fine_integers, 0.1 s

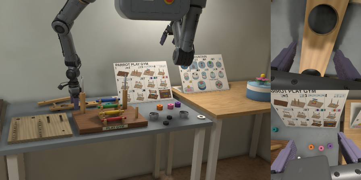R 408 -257 435, 47 17 -87, 34 -94 0, 94. L 437 348 29, 1 -2 -100, 98 20 1, 82. Base. Camera -1261 386 615, 93 -24 -28, -24 -97 3
40843,-25669,43494,-29080,-5135,-7792,9400,43680,34797,2861,19781,24164,-131,8199,0,0,0

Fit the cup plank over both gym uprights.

40846,-25666,43489,-29079,-5135,-7791,9400,43636,34765,2859,19777,24164,-114,4199,-5,-1,0
